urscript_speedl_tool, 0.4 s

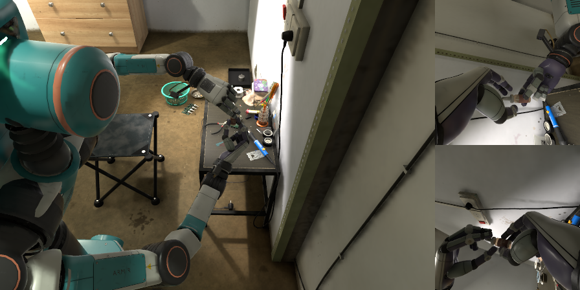R 53 621 708, -19 -60 78, 97 0 24, 13, tips 16 33 122, 24 62 122, 6 60 123, -8 28 64, -17 31 56. L 44 579 715, 65 75 11, -46 27 84, 32, tips 15 -24 122, 24 -71 123, 7 -71 123, -8 -31 78, -18 -32 70. Camera 1223, 0 72 70, 100 0 0

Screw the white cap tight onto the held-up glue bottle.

speedl(in_tool([0.000, 0.000, 0.000, 0.00, 0.00, 0.00]), a=5) # right
rq_move(255) # right
set_thumb([0.000, 0.000, 0.000]) # right
set_index([0.000, 0.000, 0.000]) # right
set_middle([0.000, 0.000, 0.000]) # right
set_ring([0.000, 0.000, 0.000]) # right
set_little([0.000, 0.000, 0.000]) # right
speedl(in_tool([-0.009, -0.004, 0.005, -0.62, 0.95, -0.73]), a=5) # left
rq_move(168) # left
set_thumb([0.000, 0.000, 0.000]) # left
set_index([0.000, 0.000, 0.000]) # left
set_middle([0.000, 0.000, 0.000]) # left
set_ring([0.000, 0.000, 0.000]) # left
set_little([0.000, 0.000, 0.000]) # left
